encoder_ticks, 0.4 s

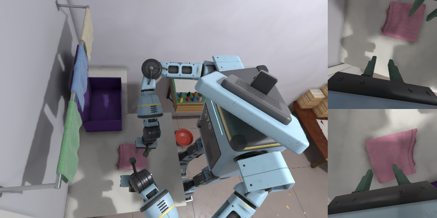R joints 98 14 -125 104 -115 54 13, 388 -42 69, 19 6 -98, 98 -2 19, 57. L joints 65 40 -67 107 -120 76 -32, 472 137 159, 25 -25 -93, -96 1 -26, 34. Torso joints 511. Base. Camera 464 376 1139, -18 -54 -82, -98 13 13
3162,2208,624,3236,739,2663,2196,57,2792,2499,1281,3262,683,2917,1684,34,511,0,0,2048

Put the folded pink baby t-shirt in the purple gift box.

3125,2168,611,3205,709,2689,2229,57,2792,2499,1281,3262,683,2917,1685,34,511,0,0,2048
